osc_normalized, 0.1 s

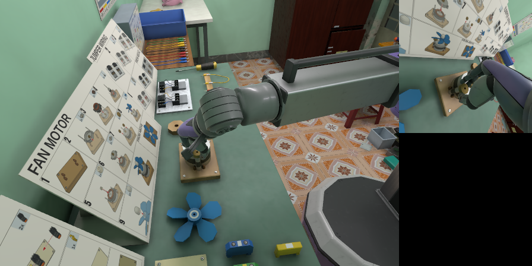R 815 78 86, -14 -10 -99, 60 -80 0, 20, tips 12 29 122, 24 64 123, 6 64 122, -8 30 72, -17 31 62. Base. Camera 816 528 538, -2 -76 -65, -99 9 -7

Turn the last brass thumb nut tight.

[-0.007, -0.003, 0.004, -0.001, -0.007, 0.320, 0.55, 0.000, 0.000, 0.000, 0.001, 0.006, 0.001, 0.000, 0.010, 0.002, 0.000, 0.000, 0.000, 0.000, 0.000, 0.000, 0.000, 0.000, 0.000]
